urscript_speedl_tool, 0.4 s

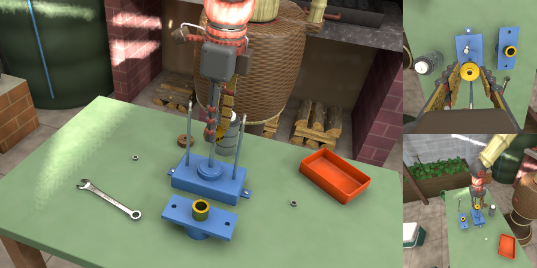R 52 383 518, 0 100 1, -35 1 -94, 40. Camera 547, 4 62 79, 100 -6 0

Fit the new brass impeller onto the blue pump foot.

speedl(in_tool([0.002, 0.000, 0.021, 0.00, 0.00, 0.00]), a=5)
rq_move(189)
